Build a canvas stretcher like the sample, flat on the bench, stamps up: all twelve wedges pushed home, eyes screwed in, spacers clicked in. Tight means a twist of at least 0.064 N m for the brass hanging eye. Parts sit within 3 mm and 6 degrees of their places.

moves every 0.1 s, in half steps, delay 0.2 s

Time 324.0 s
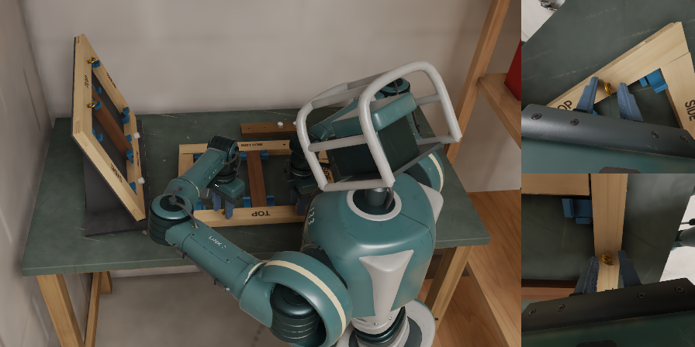C543 R537781520500600500537500407032e598718565 L488783516500600499425501566032e464714446

hold
hold
hold
hold
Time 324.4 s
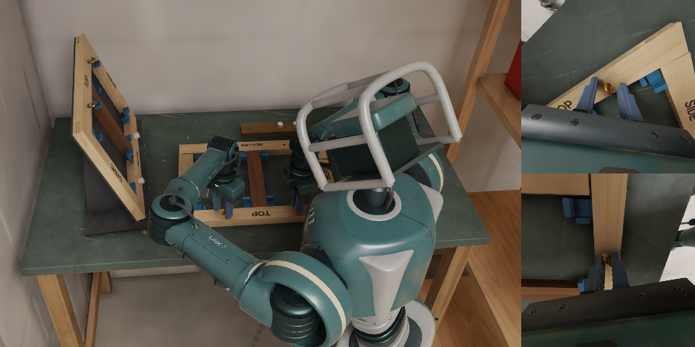C543 R537781520500600500537500407007e598718565 L488783516500600499425501566032e464714446

R500500500500502500500 L500500500500500500468
R500504500500514498500
R502508500500528498500
R502510500500552500500
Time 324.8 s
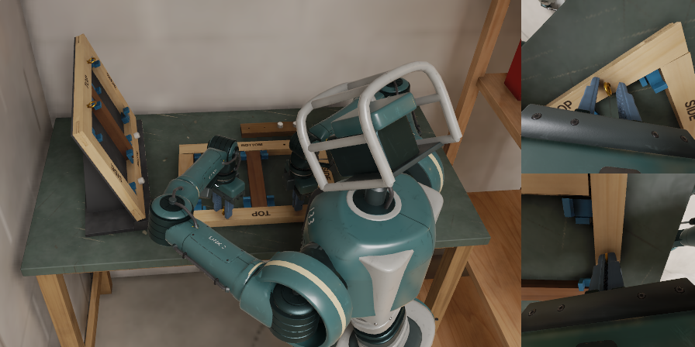C543 R537781520500600500535500406003e598718565 L488783516500600499425501566024e464714446

R502510500500576500500
R502510500500594498500e498502502
R502510500498604500500e496500497
R502510498498608500500
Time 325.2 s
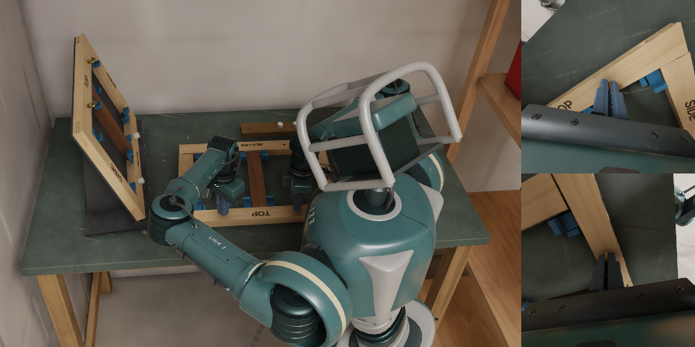C543 R537781520500600500490500401003e598719565 L488783516500600499425501566003e464714446

R502510498498610500500
R502510498498610500500
R500510498498610500500
R500510498498610500500
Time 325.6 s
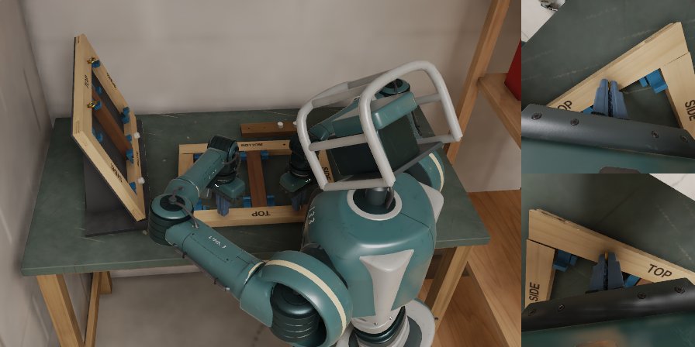C543 R537781521500600501427500431003e598719565 L488783516500600499425501566003e464714446

R501510496498610500500e498504500 L500500500500502500500
R499510496500608500500e496502501 L500504500500516500500
R498510498500608500500e500506502 L500508500500536500500
R498510498498608502500e500508498 L502508500500564498500
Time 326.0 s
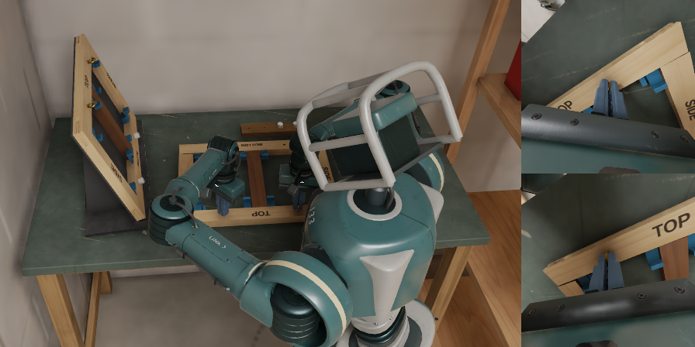C543 R537781521500600501400500508003e598720565 L488783516500600499425501566003e464714446

R498510498500612502500 L502508500498590498500
R496510497500610502500 L502508500498606500500
R496510497498610502500 L502508500500616500500
R496510499498608502500 L502508500500616498500
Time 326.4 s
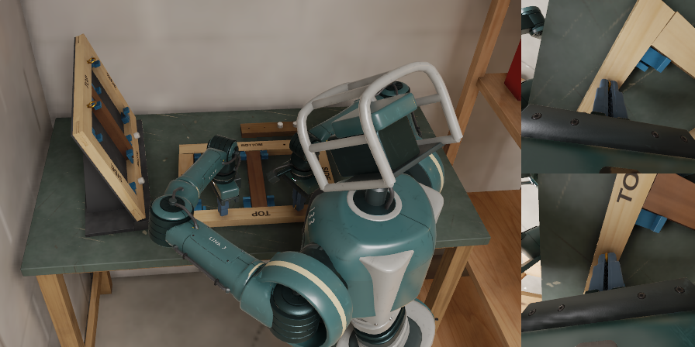C543 R538781520500600501447499585003e598721565 L488783516500600499472501596003e464714446

R496510499500610502500e500504500 L502508498498616500500
R496510499500608502500 L500508498498616500500
R496510501500610502500 L500508498498618500500
R496510501502610502500 L501508496498616500500
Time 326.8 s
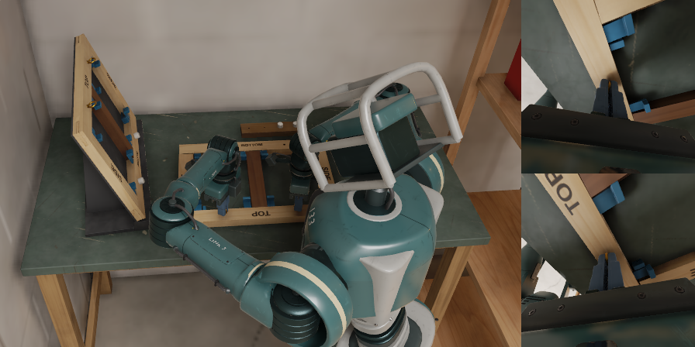C543 R538781520501600500526500597003e598722565 L488783516500600499556501583003e464715446

R498510502502610500500 L501508496498616500500
R497508504500610500500e498504498 L501508496498618500500
R497508504502610500500e500504500 L499508496498616500500
R499510504502610500500e500508498 L499508496498616500500
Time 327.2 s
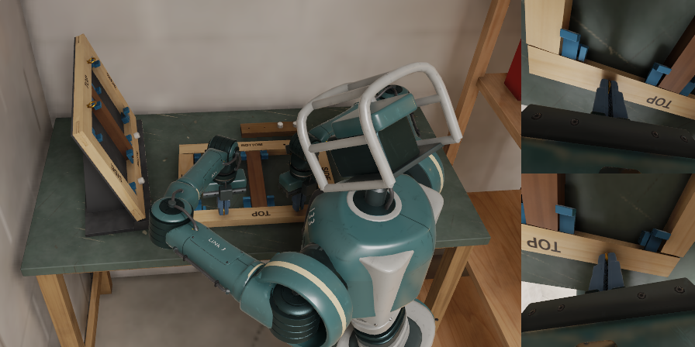C543 R537781520501600500589500546003e598724565 L488783517500600500600500509003e464716446

R499508504502606500500e502504500 L497508495498618500500
R499508504502584500500 L497508495498614500500
R501508504500560500500 L496508497498614500500
R501508504500532498500 L496508497498618500500
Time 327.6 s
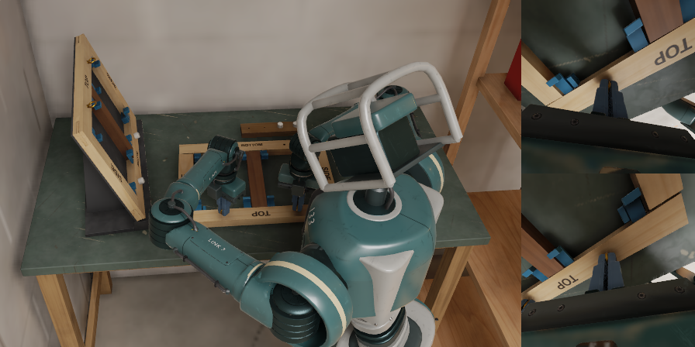C543 R537781520500600500595500470003e598724565 L489783516500600500570499429003e464716446

R501508504500512498500 L496508497500618502500
L494508497500616502500
L494508499498616500500
L496508499498616502500
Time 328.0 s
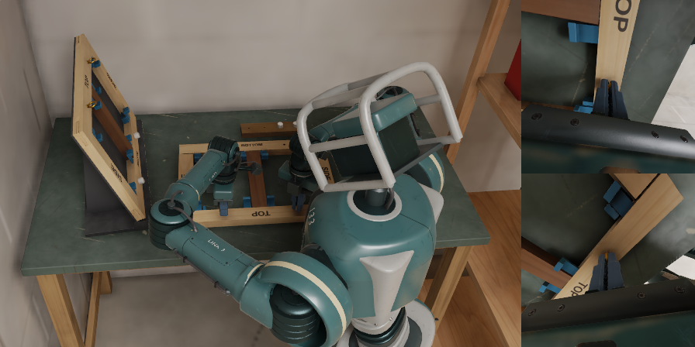C543 R537781520500600499587500451003e599724565 L489783516500600500490500401003e464717445

L496508499500616502500
L496508501500616500500
L496508501500610500500
L496508501500592500500
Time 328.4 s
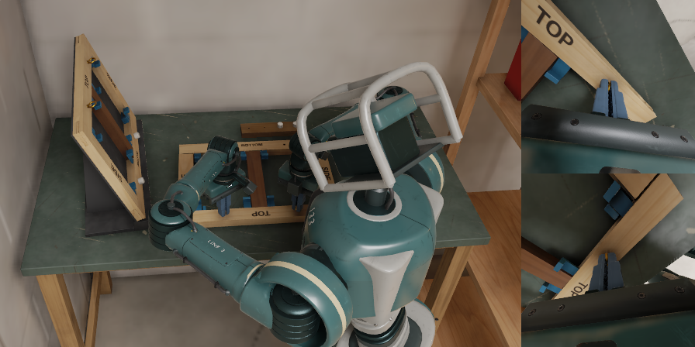C543 R537781520500600500587500451003e599724565 L489783516501600499417500445003e464717445

L498508502500568500500
L498508502500536500500
hold
hold
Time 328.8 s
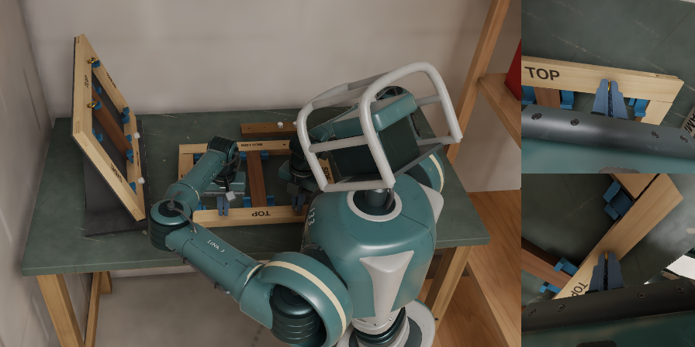C543 R537781520500600500587500451003e599724565 L488783516501600499400501502003e464717445

L498508502500500500529
hold
hold
hold
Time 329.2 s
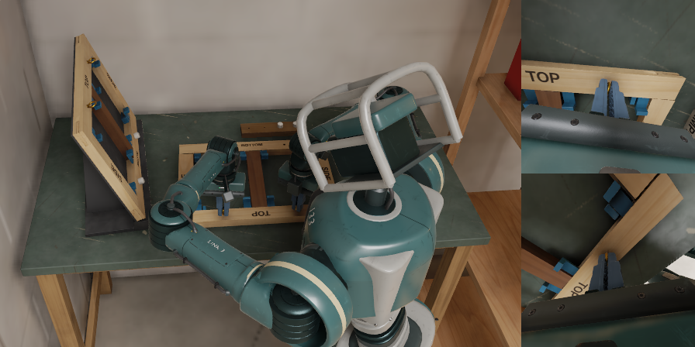C543 R537781520500600499587500451003e599724565 L488783516501600499400501504009e464717445

hold
hold
R502508502502500500529 L500500502500496500500
L500498500500476502500
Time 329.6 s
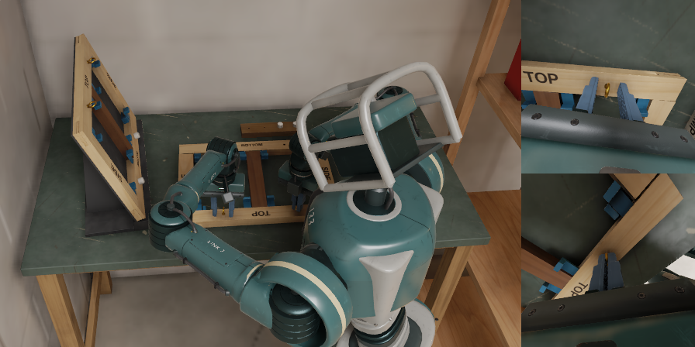C543 R537781520500600499587500451003e599724565 L488784516501600499400501504032e464718445

L500498500500450502500
L502496500500420500500
L500496500500398500500
L500498500500390500500
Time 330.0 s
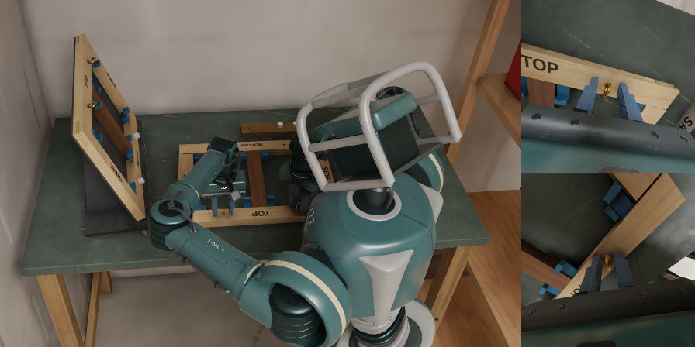C543 R537782520500600500587500451026e599725565 L488784516500600499403500477032e464717445

L500500500500388500500
L500500498500386500500
R500500500500496500500 L500500498500386500500
R500500500500474500500 L500502500500388500500e500492500
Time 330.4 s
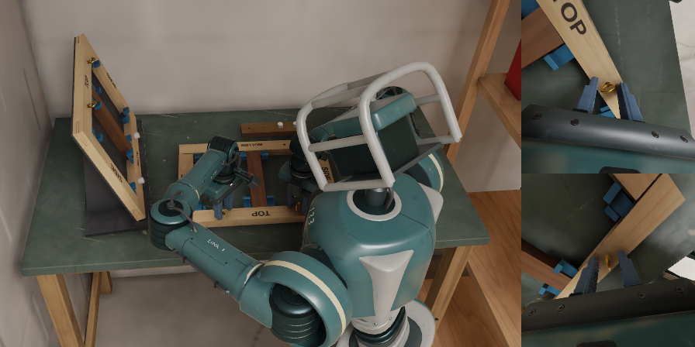C543 R537782520500600500587500451032e599725565 L488783516500600498452499412032e464717445

R500498500500448500500 L500502502500388500500
R498496500500420500500 L500500502500386500500
R498496500500400500500 L500500500500386500500
R498496500500390500500 L500500500500386502500
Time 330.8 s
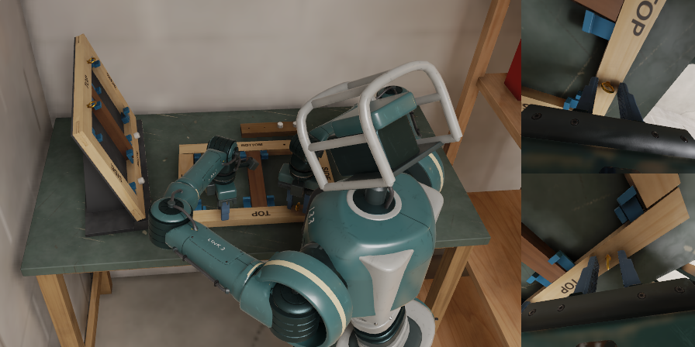C543 R537782520500600500597500477032e599724565 L488783516501600498536498407032e464716446

R500498500500386500500 L500500500500386502500
R500500500500386500500e498490502 L500500500500388500500
R500500500500388500500 L500500500500388500500
R500500500500386500500 L500500500500386500500
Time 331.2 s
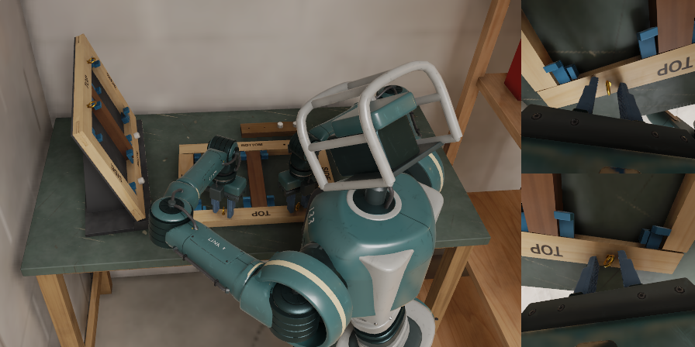C543 R537781520500600500588500548032e598724565 L488783516500600498590499457032e464716446

R500500500502388500500 L500500500500388502500
R500500500502388500500 L500500498500388502500
R500500498500386500500e498494500 L500500500500388500500
R500500500500386500500 L500500500500386500500
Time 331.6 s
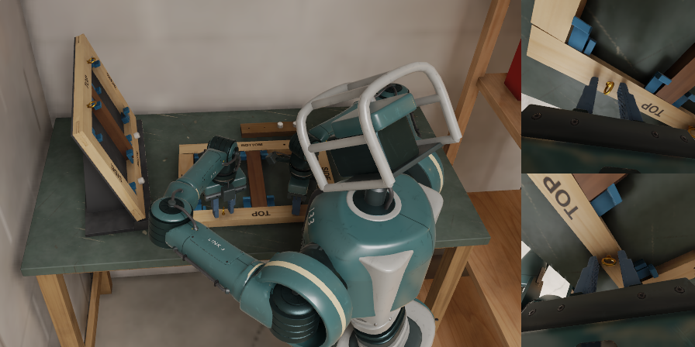C543 R537781520500600500521500598032e598723565 L488783516500600498592500540032e464716446

R500502500500388500500 L500502500500388500500
R500502500500388500500e502490502 L500502500500388500500
R500500500500386500500 L500500500500386500500e500492502
R500498500500388500500 L500498500500386500500
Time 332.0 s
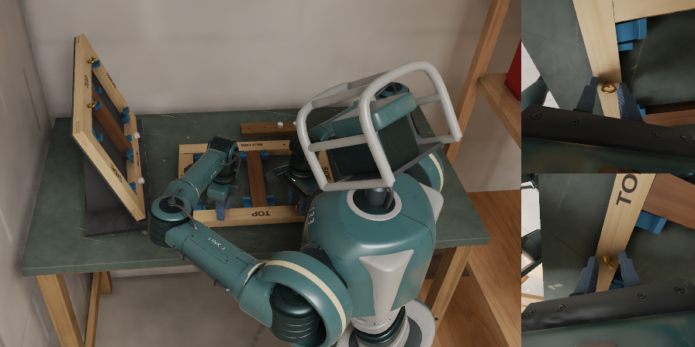C543 R537781520500600500431500573032e598722565 L488783516500600499519501598032e464715446

R500500500500388500500 L502500500500392500500
R500502500500388500500 L500502500498414500500
R500500500500388500500 L500500500498438500500
R500500500502388500500 L500500500500468500500
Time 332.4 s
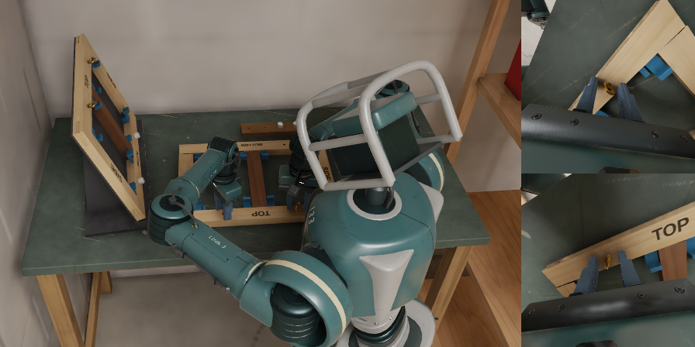C543 R537781520500600500400500495032e598720565 L488783516500600499440501580032e464714446

R500500500502388500500
R500500500500386500500e496492499
R500500500500388500500
R500500500500388500500
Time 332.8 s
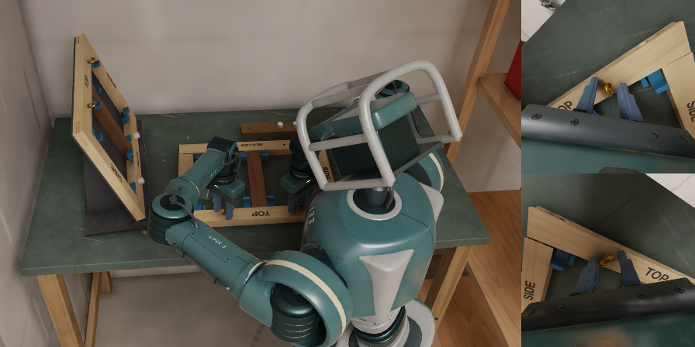C543 R537781520500600500439500421032e598720565 L488783516501600499425501566032e464714446

R500500500502392500500
R500500500502412500500
R500500500500438500500
R500500500500466500500
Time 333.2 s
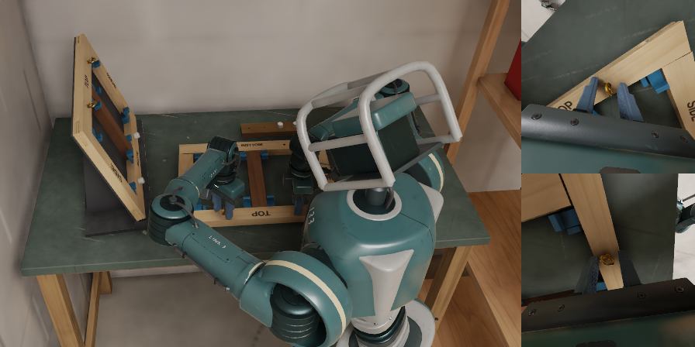C543 R537781520499600500516500401032e598719565 L488783516501600499425501566032e464714446

hold
hold
R500500500500502500468
hold
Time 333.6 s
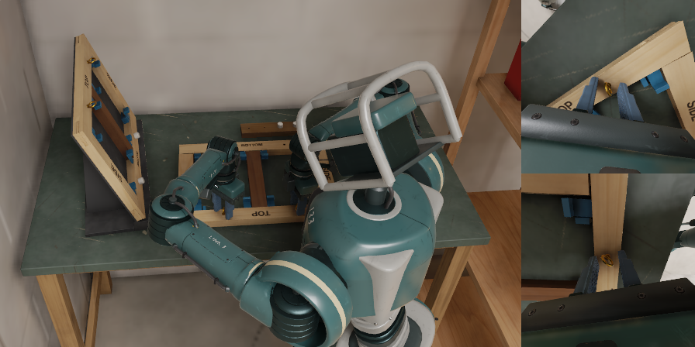C543 R537781520499600500537500407032e598719565 L488783516501600499425501566032e464714446

hold
hold
hold
hold
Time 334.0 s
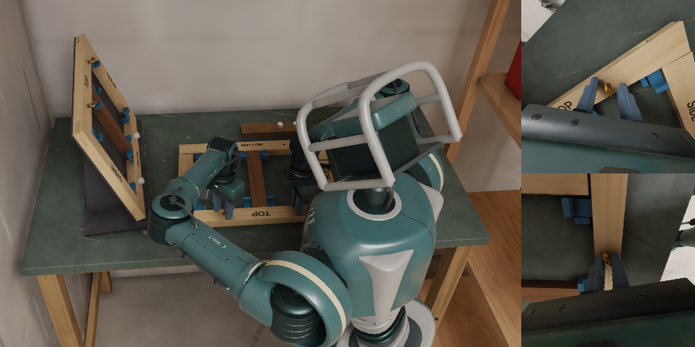C543 R537781520499600500537500407007e598719565 L488783516501600499425501566032e464714446

R500500500500502500500 L500500500500500500468
R500504500500514498500e494496501
R502508500500534498500
R502508500500562500500 L500500500
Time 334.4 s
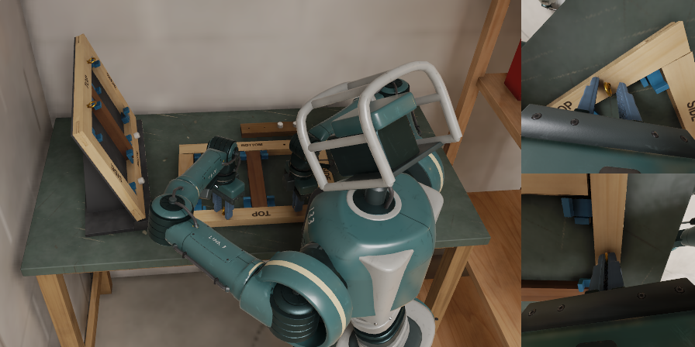C543 R537781520499600500536500407003e598719565 L488783516501600499425501566030e464714446

R502508500500588500500
R502508500498604500500
R502508500498612500500e496504497
R502508498498616500500e500500500
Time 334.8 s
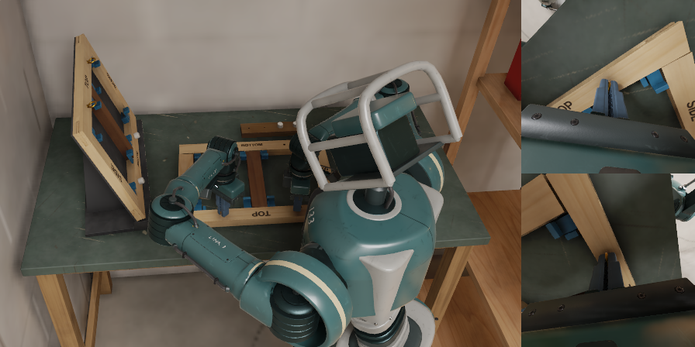C543 R537781520500600501483500401003e598719565 L488783516501600499425501566003e464714446

R500508498498618500500
R500508498498618500500
R501508496498616500500
R501508496498616500500
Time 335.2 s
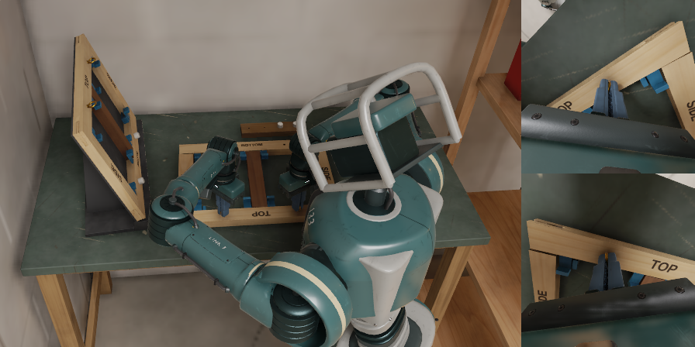C543 R537781520500600501413500451003e598719565 L488783516500600499425501566003e464714446

R499508496498618500500 L500500500500502500500
R498508498500616502500e500502500 L500504500500516500500
R496508497500616502500 L500508500500536500500
R496508497498616502500 L500508500500564500500
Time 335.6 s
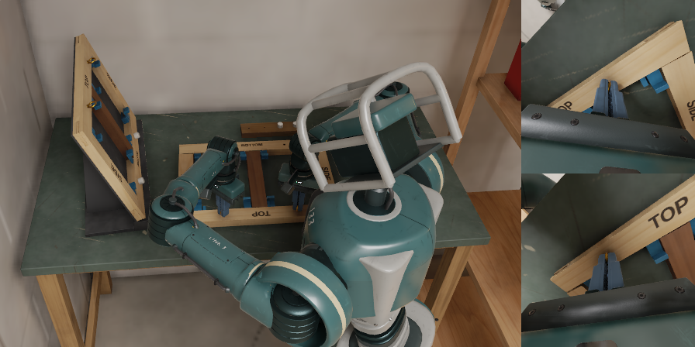C543 R538781520501600501407500536003e598721565 L488783516500600499427501568003e464714446

R496508497498616502500 L500508500498588500500
R496508499500616502500 L502508500498604500500
R496508499500618502500 L502508500500614500500
R496508499500616502500e500502500 L502508498500616500500
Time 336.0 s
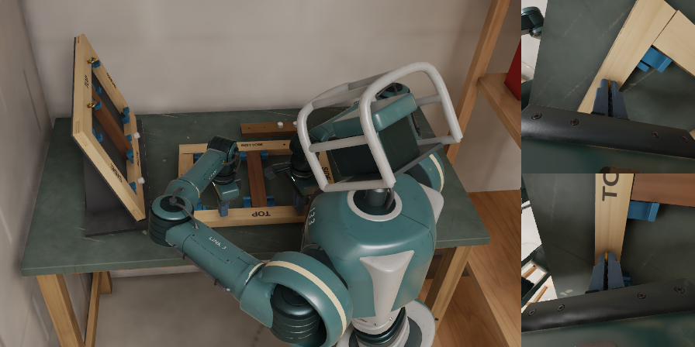C543 R538782520501600500458500591003e598722565 L488783516500600499463501593003e464714446

R496508501500618502500 L500508498500618500500
R496508501500616502500 L500508498498616500500
R495508503502616500500 L500508498498614500500
R495508503502620500500 L501508496500618500500
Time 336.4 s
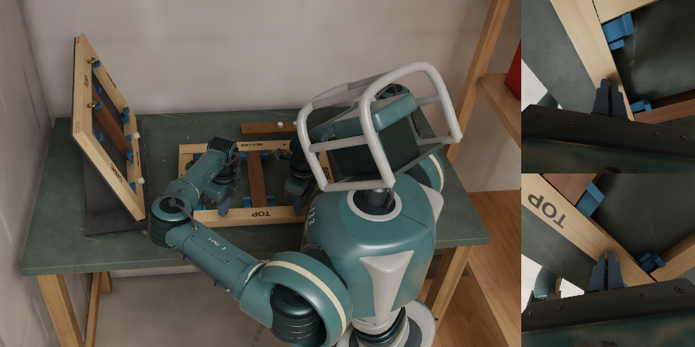C543 R538782520501600500553500585003e598723565 L488783516500600499556500583003e464715446

R497508504502618502500 L501508496500616500500
R497508504502618500500e500504500 L501508496498616500500
R499508506500612500500e500502498 L499508496498616500500
R499508506502592500500e504504501 L499508496500618500500
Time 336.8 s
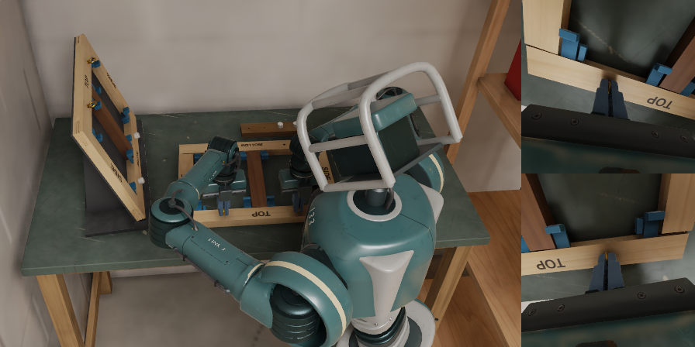C543 R537782519500600500597500523003e598725565 L488783516500600499598500520003e464716446

R499508504502568498500 L499508496500618500500
R501508504500536498500 L496508497498614500500
L496508497498616500500
R501508504 L496508497498618500500
